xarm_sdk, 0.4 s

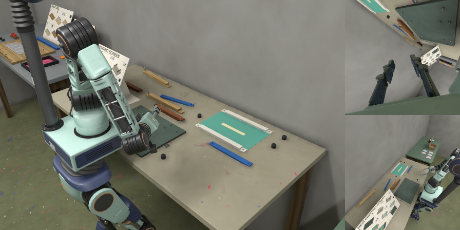R 208 -160 225, 72 66 -22, -62 46 -64, 50. Base. Camera -432 -1036 879, 56 65 -52, 74 -67 -4
arm.set_servo_cartesian([207.7, -160.0, 224.6, -109.4, 47.4, -62.3])
arm.set_gripper_position(310)
base.move(0.0, 0.0, 0.0)

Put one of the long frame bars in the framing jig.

arm.set_servo_cartesian([240.3, -127.1, 211.3, -109.9, 35.2, -50.3])
